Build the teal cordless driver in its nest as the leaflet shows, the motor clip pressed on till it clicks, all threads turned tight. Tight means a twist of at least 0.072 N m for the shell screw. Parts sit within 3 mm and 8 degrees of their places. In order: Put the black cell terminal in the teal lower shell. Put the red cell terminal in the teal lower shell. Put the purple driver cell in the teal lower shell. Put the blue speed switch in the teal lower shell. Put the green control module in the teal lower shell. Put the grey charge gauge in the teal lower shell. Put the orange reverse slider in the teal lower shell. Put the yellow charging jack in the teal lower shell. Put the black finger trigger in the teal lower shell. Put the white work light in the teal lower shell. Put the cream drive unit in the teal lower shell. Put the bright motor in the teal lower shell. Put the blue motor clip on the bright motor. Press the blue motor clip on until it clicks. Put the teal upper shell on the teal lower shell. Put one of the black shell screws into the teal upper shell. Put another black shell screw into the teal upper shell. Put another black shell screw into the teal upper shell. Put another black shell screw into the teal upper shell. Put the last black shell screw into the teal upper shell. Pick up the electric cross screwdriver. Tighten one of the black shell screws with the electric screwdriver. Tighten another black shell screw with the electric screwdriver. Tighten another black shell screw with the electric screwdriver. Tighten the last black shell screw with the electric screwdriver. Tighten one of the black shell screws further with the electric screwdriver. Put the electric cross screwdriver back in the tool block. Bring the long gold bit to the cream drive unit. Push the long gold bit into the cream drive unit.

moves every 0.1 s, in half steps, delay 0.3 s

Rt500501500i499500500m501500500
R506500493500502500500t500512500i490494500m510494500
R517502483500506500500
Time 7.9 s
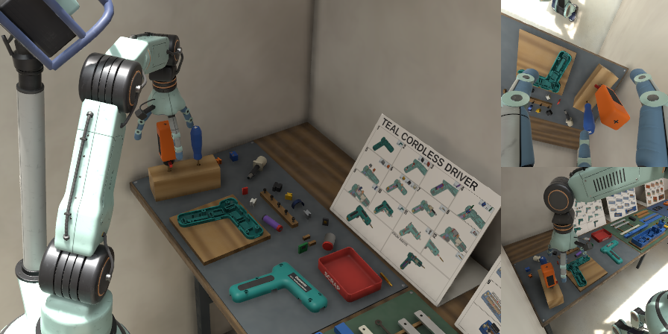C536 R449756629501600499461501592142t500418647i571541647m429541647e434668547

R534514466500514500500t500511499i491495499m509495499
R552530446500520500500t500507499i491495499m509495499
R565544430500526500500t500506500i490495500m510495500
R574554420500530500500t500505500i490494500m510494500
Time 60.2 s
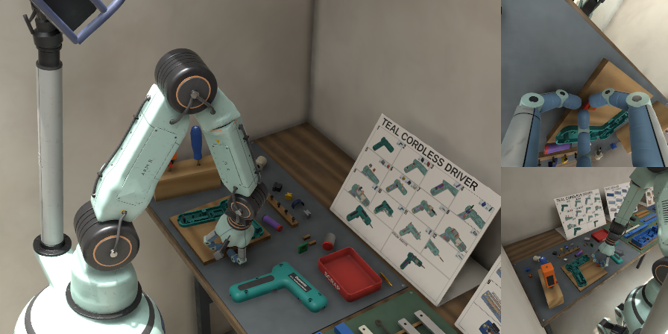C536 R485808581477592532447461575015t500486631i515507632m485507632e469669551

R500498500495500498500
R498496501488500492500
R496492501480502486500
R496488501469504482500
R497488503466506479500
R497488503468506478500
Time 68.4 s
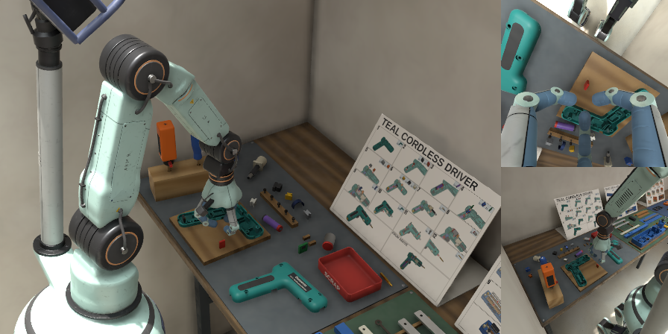C536 R484791584500600500449500586026t500479633i518510632m482511633e446659547

Rt500477514i522513515m477513515
Rt500458515i538522515m462522515
Rt500452509i544526508m456526508
Rt500466502i530518501m470517501
Rt500479497i518511497m482510497
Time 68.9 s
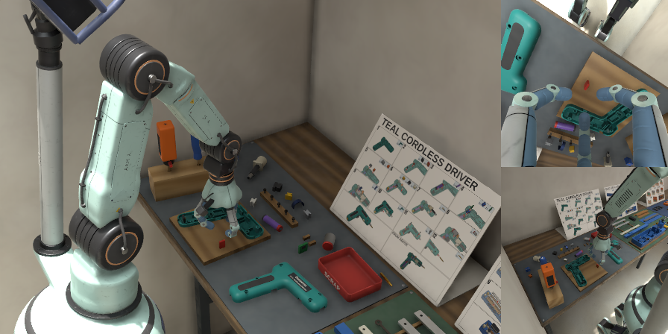C536 R484791584500600500449500586055t500465643i531518643m469518643e446659547

hold
hold
Rt500498499
Ri502500499m499501499
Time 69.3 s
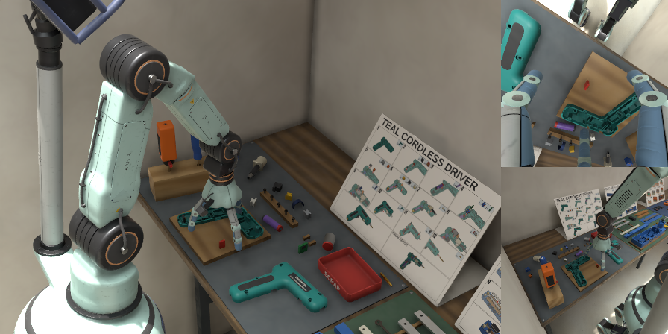C536 R484792584500600500449500586142t500421648i568540648m432539648e446659547

Rt500502500i499499500m502499500
Rt500506502i496497502m504498502
Rm504497502
Rt500506502i496498502m504497502
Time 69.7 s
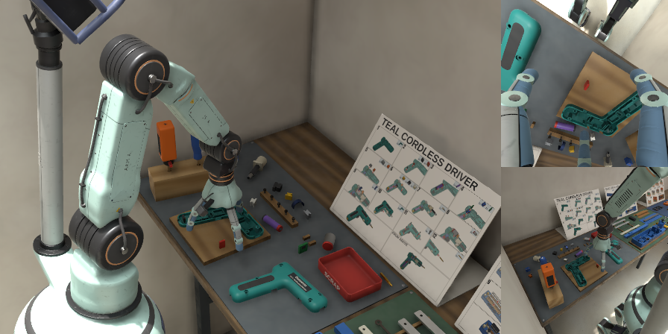C536 R484791584500600500449500586142t500418646i571541646m429541646e446659547

Rt500506502i495498502m504497502
Rt500506502i495498502m505498502
Rt500506502i496497502m505498502
Rt500506501i496497501m505498501
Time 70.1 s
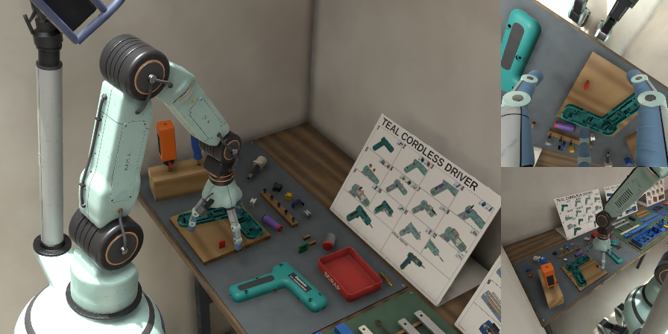C536 R484792584500600500449500586136t500425649i567538649m434538648e446659547

Rt500506501i496497501m504497501
Rt500506501i495498501m504497501
Rt500506501i495498501m504497501
Rt500506501i495497501m505498501
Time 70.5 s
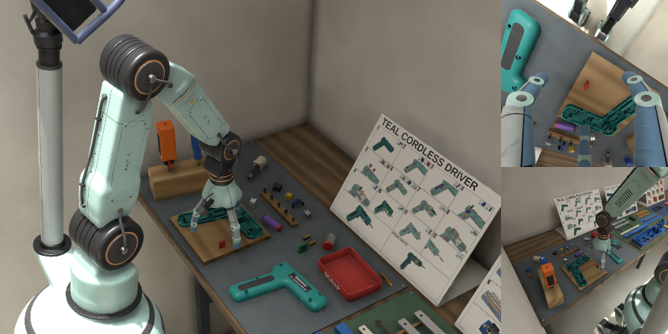C536 R484791584500600500449500586123t500433651i561535651m439535650e446659547

Rt500506501i496497501m505498501
Rt500506501i496497501m505498501
Rt500506501i495497501m504497501
Rt500506501m504497501
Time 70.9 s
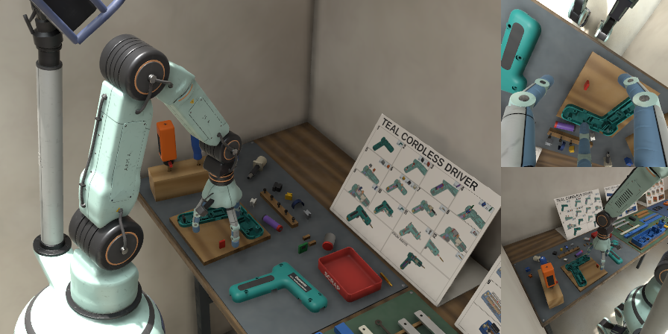C536 R484791584500600500449500586110t500440652i556532652m444532651e446659547

Rt500506501i495497501m504497501
Rt500506500i495497500m505497500
Rt500506500i495497500m505497500
Rt500506500i495497500m505497500
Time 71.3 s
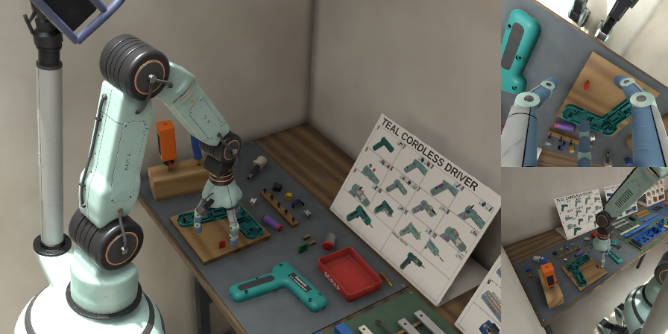C536 R484791584500600500449500586098t500447653i551529653m449529653e446659547

Rt500507500i495497500m505497500
Rt500507499i495497500m505498500
Rt500507499i495497500m505498500
Rt500507499i495498500m505497500
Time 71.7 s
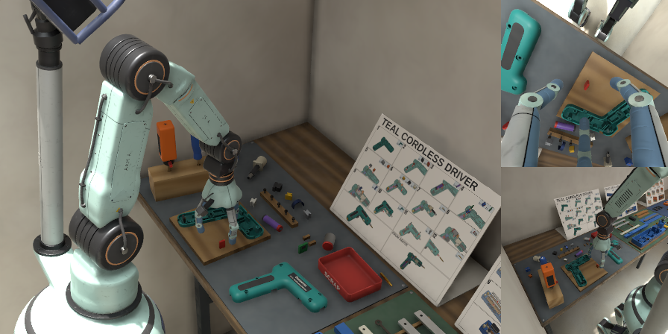C536 R484791584500600500449500586084t500454653i545526653m454526653e446659547

Rt500507499i495498500m504497500
Rt500507499i495497500m504497500
Rt500507499i496497500m504497500
Rt500507499i496497500m505497500
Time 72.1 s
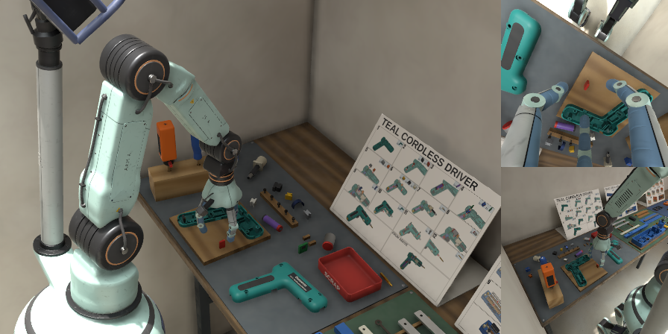C536 R484791584500600500449500586070t500463652i540523653m460523653e446659547

Rt500507498i496497499
Rt500507498i495497499m505498499
Rt500506498i495498499m505498499
Rt500506498i495498499m505498499
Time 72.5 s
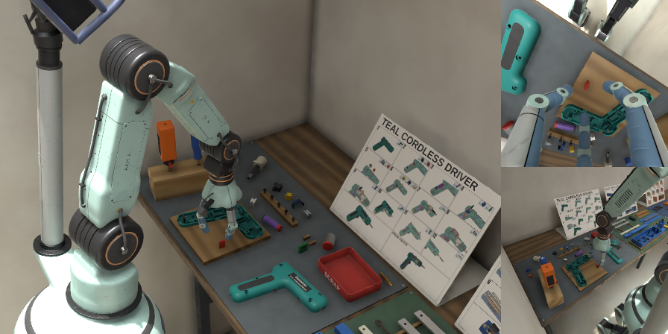C536 R484791584500600500449500586057t500472651i535520653m465520653e446659547

Ri496498499m504497499
R501498502t500504498i485491495m516490495
R500492504
R500494511
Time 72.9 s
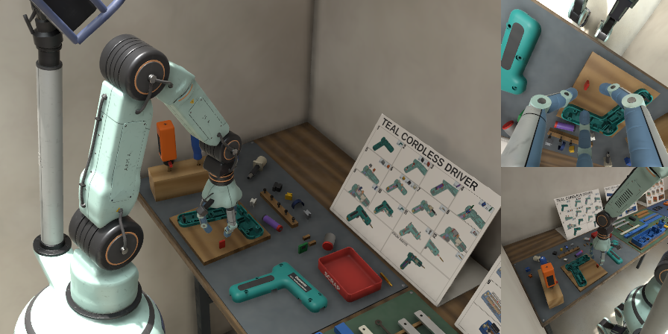C536 R484791584500600500449500586043t500480648i529517651m470518652e446659547

R503512520
R505528524
R502528516
R500518506
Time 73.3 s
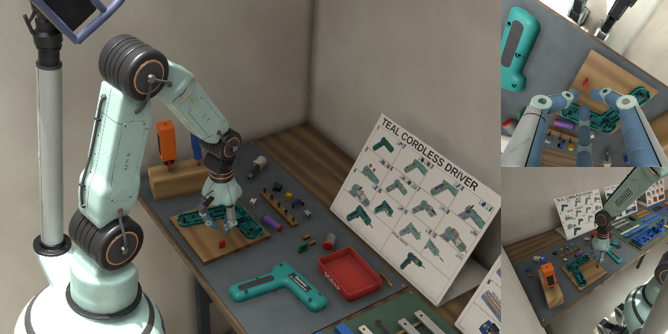C536 R484791586500600500449500586020t500483647i516509647m484509647e446659547

hold
R500502500
hold
hold
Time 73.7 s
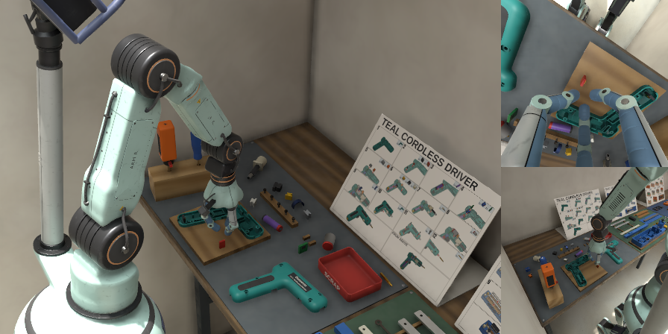C536 R484796589500600500449500586019t500483647i515509647m485508647e450661552

R499504496500498500500
R495510493
R493518488500498500500
R491526482
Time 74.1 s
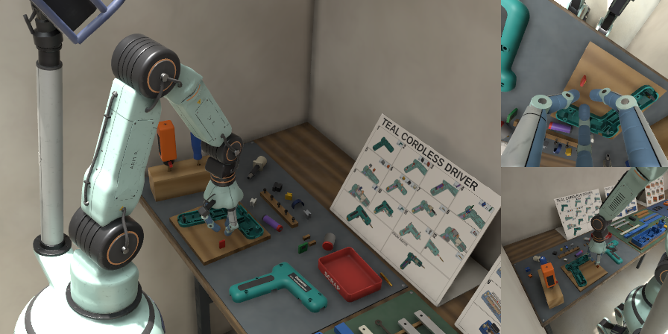C536 R484796589500600500449500586019t500483647i515509647m485508647e451661552

R492528484500498500500
R496528491
R499522496
R500514500
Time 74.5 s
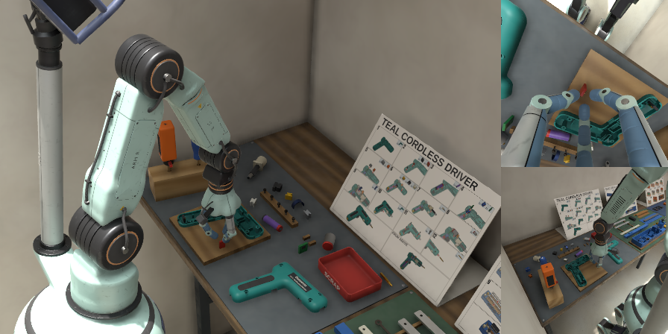C536 R482801586500600500447500585019t500483647i515509647m485508647e452662553

hold
hold
hold
Rt500507500i493496500m506497500
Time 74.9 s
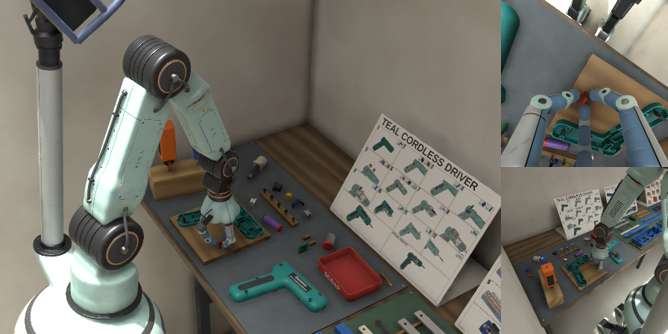C536 R482805585499600500447500585019t500483647i515509647m485508647e455664556

hold
Rt500506500
hold
Rt500504499i496498498m504498498
Rt500505498i495496497m505496497
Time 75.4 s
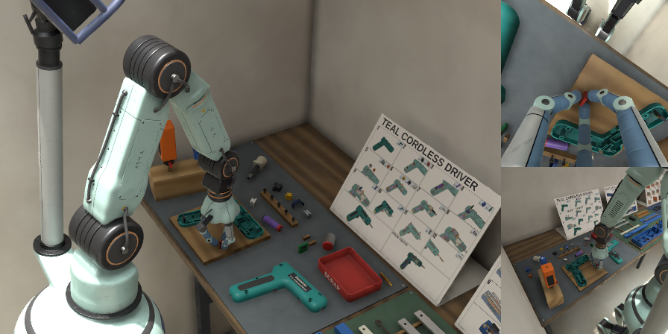C536 R482805585500600500447500585010t500488647i511507647m489507647e455664556

Rt500506498i494495497m507495497
Rt500507497i493494496m508494496
Rt500508496i492494495m508493495
Rt500508495i491494495m508493494
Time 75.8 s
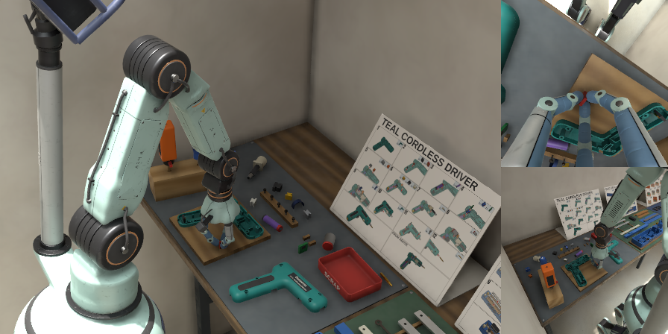C536 R482805585500600500447500585007t500489647i510506647m490506647e455664556

hold
hold
R498492505500492500500
R495484515499482498500
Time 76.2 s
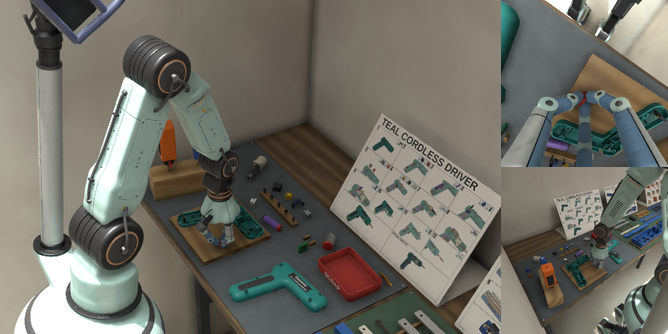C536 R482805585500600500447500585005t500489647i509505647m491505647e455664556

R490482530499466498500
R487486544500450500500
R482492554500438500500
R479496562501430497500
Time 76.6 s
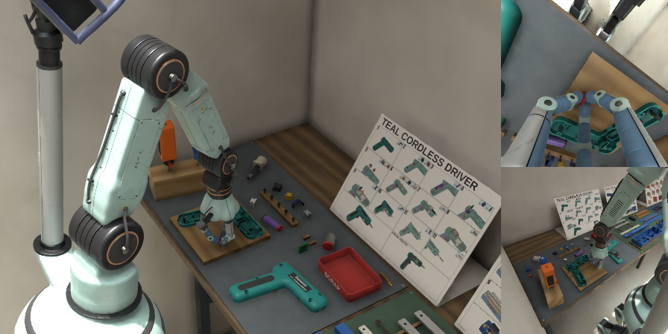C536 R482803586500600500442500581005t500489647i509505647m491505646e454663555

R477498562501426497500
R479498562499426498500
R479498564499426498500
R480500559499430498500
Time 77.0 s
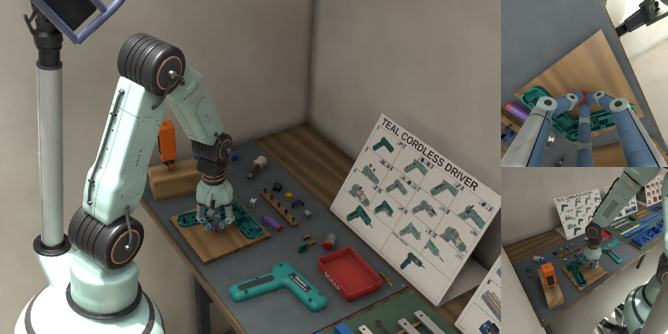C536 R478801598501600500412501548005t500489647i508505647m491505646e452664559

R483502549499442498500
R485504540500454500500
R490504530500468500500
R494506517502480499500
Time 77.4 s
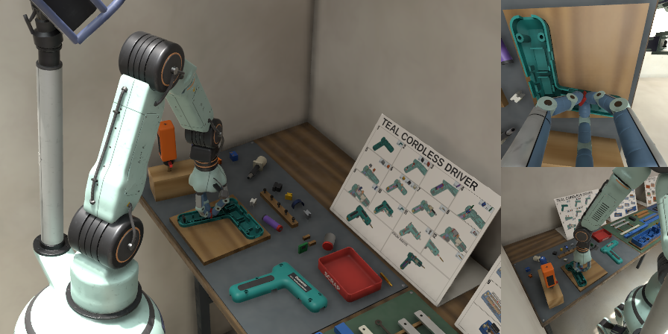C536 R474801611503600500400503494004t500489647i508505647m491505646e452666565

R498504507
R500502500500498500500
hold
hold
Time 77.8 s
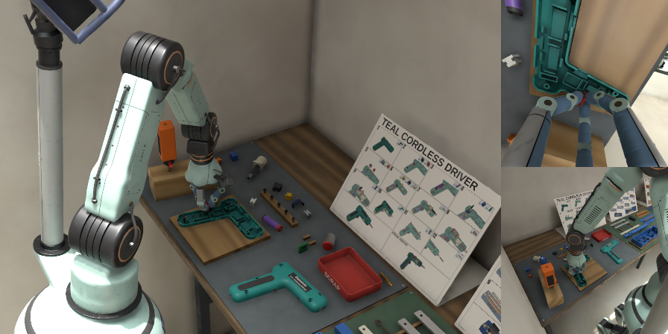C536 R471802618503600500405503468004t500489647i508505647m491505646e451668570

R506502493
R513504489
R513506489
R507510495
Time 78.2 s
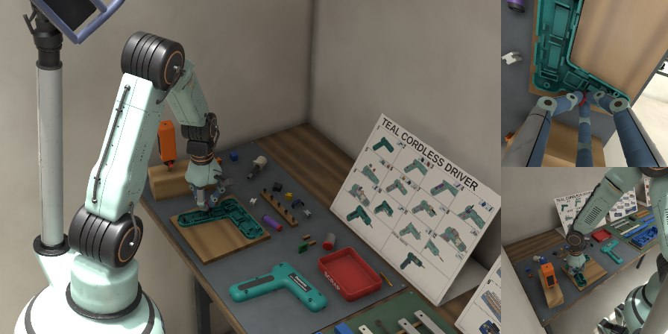C536 R471802618503600500406503467004t500489647i508505647m491505646e451668570

R504508499
R502502499499500498500
hold
hold
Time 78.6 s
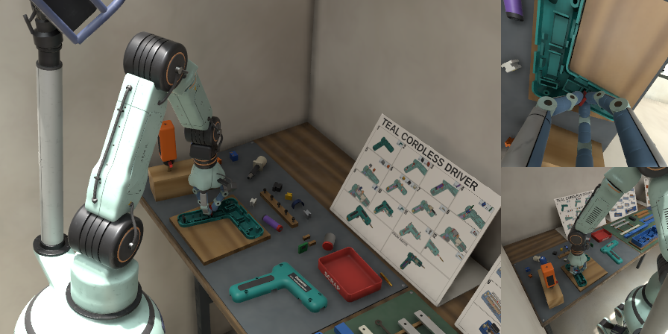C536 R473804616503600500406503467004t500489647i508505647m491505646e453669570

hold
R500502500
hold
R500504500
hold
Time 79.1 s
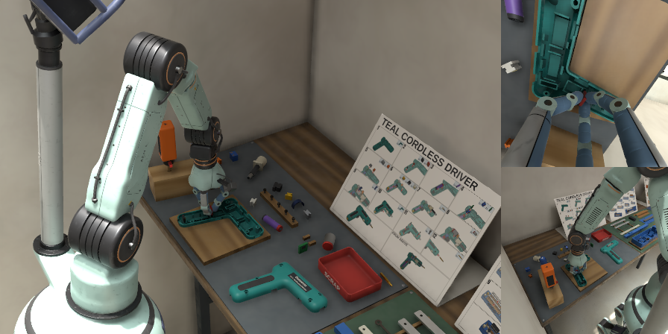C536 R474804616504600500406504467004t500489647i508505647m491505646e453669570

hold
R500502500
hold
hold
R500502500
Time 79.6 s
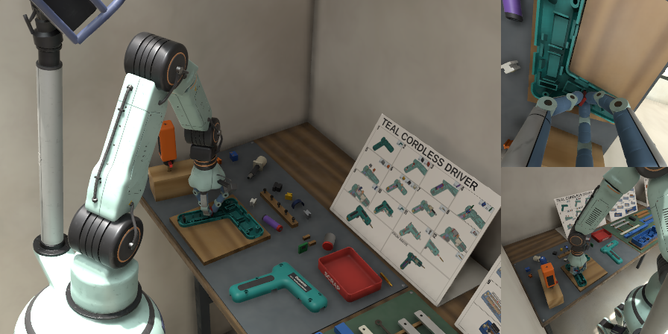C536 R474804616504600500406504467004t500489647i508505647m491505646e453669570

hold
R500502500
R500502500
hold
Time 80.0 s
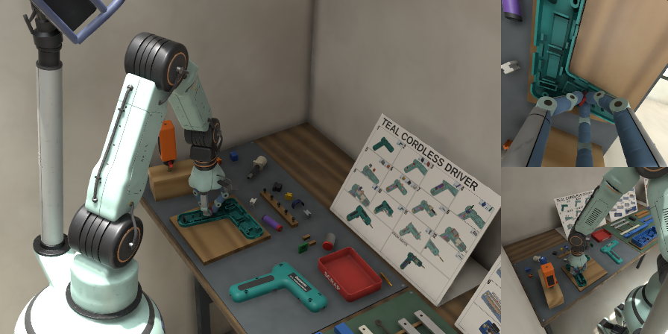C536 R474805616504600500406504467004t500489647i508505647m491505646e453669571

R500502500
R500504500
hold
R500500500
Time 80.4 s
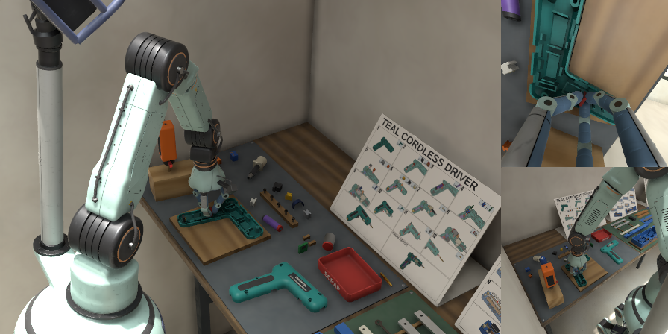C536 R474805616504600500406504467004t500489647i508505647m491505646e453669571

Rt500502500i502499500m500500501
Rt500503500i503499500
Rt500505499i503498500
Rt500507498i502497500m500498501
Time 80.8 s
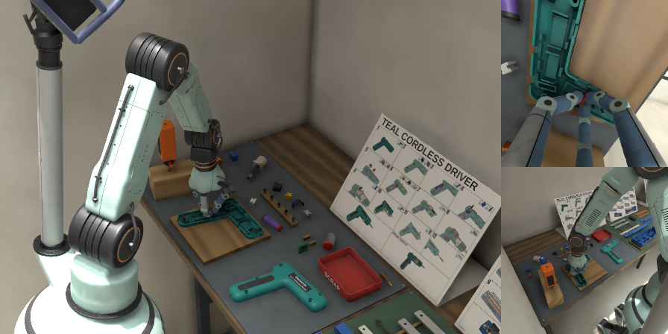C536 R474805616504600500406504467004t500489647i508505647m491505646e453670571

Rt500508496i499496499m501497500
Rt500506497i499497499m499498500
Rt500493498i500500498m497499500
Rt500492497i501501498m496500499
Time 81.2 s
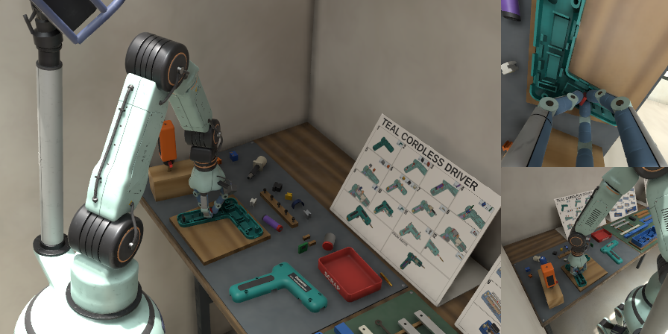C536 R474805616504600500406504467007t500489648i511505647m491506648e453669571

Rt500492497i503503498m495501499
Rt500492499i501503500m494503500
Rt500498502i500501501m494505501
Rt500501503m496506504
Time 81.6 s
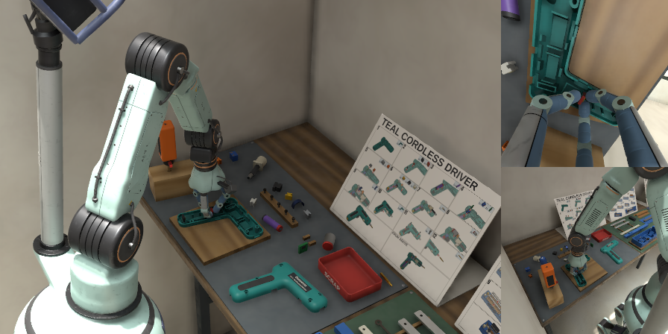C536 R474805616504600500406504467011t500483645i511505645m490505646e453669571

Rm500506503
Rt500502501m505504502
Rm506503501
Rm505502501
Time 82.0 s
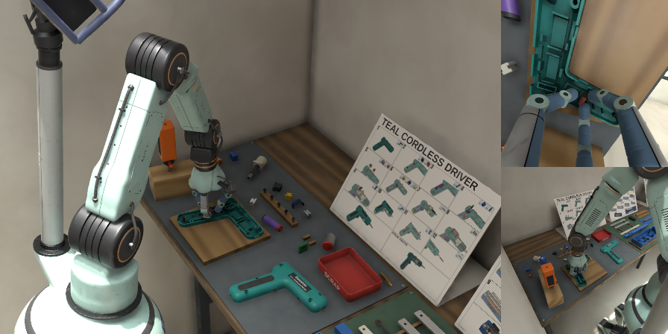C536 R474805616504600500406504467016t500480647i512507646m488507646e453669571

Rm500499502
Rm496497501
Rm493496500
Rm489496499
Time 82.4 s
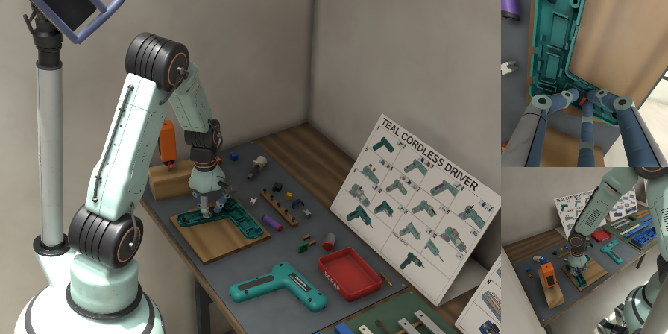C536 R474805616504600500406504467013t500481648i512507646m494510648e453670571

Rt500503499m492500501
Rm494505502
Rt500503499m500510503
Rm506511502
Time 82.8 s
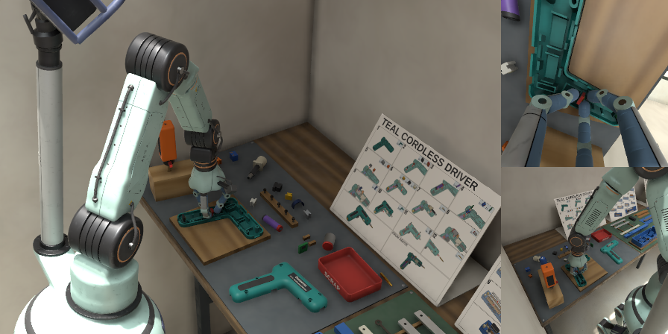C536 R474805616504600500406504467013t500481648i512507646m489504646e453670571

Rm511510500
R498502501m511509499
Rm503501500
Rm494494500
